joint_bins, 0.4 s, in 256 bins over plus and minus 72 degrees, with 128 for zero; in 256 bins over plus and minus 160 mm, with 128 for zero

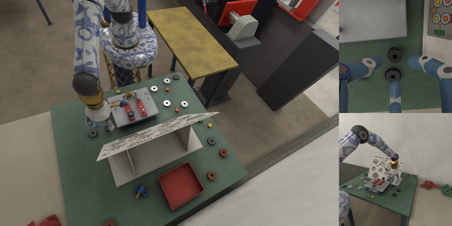R joints 28 43 3 84 -4 53 11, 541 -240 84, 0 -1 -100, 82 -57 1, 43, tips 0 -29 147, 25 14 147, -25 14 147. Torso joints 574. Base. Camera 914 -191 725, -42 31 -85, 42 90 12

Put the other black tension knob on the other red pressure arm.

129 130 129 128 127 126 124 77 128 128 128 128 128 128 128 128 128 128 128 128 128
